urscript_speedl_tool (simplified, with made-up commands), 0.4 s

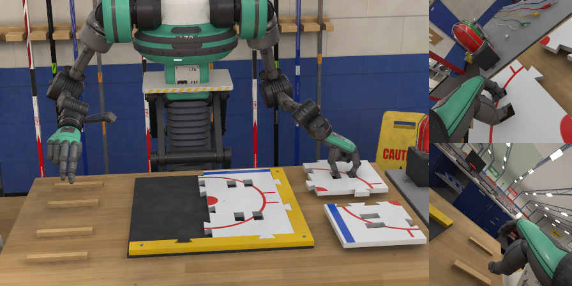R -369 633 1417, -4 86 -51, 10 -50 -86, 67, tips 15 6 124, 24 88 125, 6 88 125, -10 40 66, -21 39 59. L 362 754 1671, 5 100 1, -100 5 -7, 16, tips 15 -32 123, 23 -64 125, 6 -64 124, -10 -40 60, -21 -40 54. Base. Camera 785, -1 36 93, 100 2 0

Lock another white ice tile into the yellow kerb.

right: speedl(in_tool([0.000, 0.000, 0.000, 0.00, 0.00, 0.00]), a=5)
right: rq_move(75)
right: set_thumb([0.000, 0.000, 0.000])
right: set_index([0.000, 0.000, 0.000])
right: set_middle([0.000, 0.000, 0.000])
right: set_ring([0.000, 0.000, 0.000])
right: set_little([0.000, 0.000, 0.000])
left: speedl(in_tool([0.000, -0.003, -0.043, 0.00, 0.00, 0.00]), a=5)
left: rq_move(250)
left: set_thumb([0.000, 0.000, 0.000])
left: set_index([0.000, 0.000, 0.000])
left: set_middle([0.000, 0.000, 0.000])
left: set_ring([-0.001, -0.003, -0.007])
left: set_little([-0.001, -0.002, -0.004])
set_base([0.000, 0.000, 0.000])
